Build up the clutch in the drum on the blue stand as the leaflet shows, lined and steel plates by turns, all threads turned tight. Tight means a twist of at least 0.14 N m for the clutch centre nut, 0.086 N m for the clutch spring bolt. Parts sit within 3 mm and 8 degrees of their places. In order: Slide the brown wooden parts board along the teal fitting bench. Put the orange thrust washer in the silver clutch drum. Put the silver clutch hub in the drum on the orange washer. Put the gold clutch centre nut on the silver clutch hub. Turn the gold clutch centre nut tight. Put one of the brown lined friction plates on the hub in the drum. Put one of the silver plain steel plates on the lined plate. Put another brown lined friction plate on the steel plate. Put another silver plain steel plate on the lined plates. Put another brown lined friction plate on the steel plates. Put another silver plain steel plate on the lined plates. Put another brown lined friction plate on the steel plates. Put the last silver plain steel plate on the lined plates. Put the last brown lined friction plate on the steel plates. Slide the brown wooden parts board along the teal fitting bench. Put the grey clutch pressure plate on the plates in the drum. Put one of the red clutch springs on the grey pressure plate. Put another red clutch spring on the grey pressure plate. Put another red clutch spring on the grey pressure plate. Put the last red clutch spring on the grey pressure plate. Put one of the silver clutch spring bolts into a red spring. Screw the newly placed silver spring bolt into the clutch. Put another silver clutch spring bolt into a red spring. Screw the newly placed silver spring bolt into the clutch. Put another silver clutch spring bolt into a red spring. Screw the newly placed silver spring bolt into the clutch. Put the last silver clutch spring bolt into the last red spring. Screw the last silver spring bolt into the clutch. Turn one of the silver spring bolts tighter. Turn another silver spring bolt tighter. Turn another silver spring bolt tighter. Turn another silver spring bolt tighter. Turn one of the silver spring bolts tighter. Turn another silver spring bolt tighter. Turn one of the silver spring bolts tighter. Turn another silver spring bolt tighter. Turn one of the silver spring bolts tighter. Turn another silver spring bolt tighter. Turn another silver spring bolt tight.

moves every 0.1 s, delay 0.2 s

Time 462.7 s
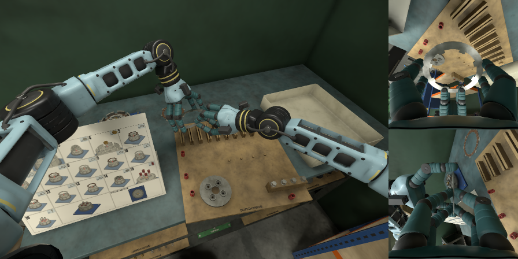C550 R506606352423544547537590477000t519495630i519506631m481506630r481495630e603575273 L495611358538590477553500585102t519558631i519440631m481441630r481559631e426564311 E510550

hold
hold
Rt500511495i500480489m500483491r500517491
R500498499t500501500i500501500m500499500r500499500
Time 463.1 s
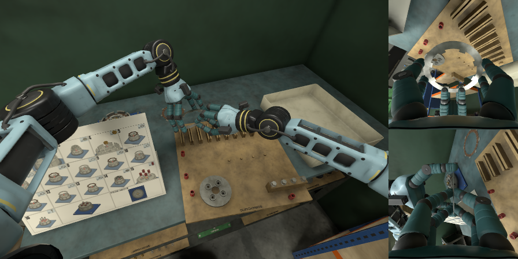C550 R506606352424544547538590477000t519495630i519506631m481506630r481495630e603575273 L495611358538590477553500585100t519558632i519441632m481442631r481558631e426564311 E510550

Rt500498500i500502500m500502500r500498500
R501497498t500496500i500504500m500504500r500496500
R508495493t500492499i500507499m500508499r500492499
R517490487t500491500i500508500m500509500r500492500 L498500499
R528485481t500494500i500506500m500505500 L489502504500498502500
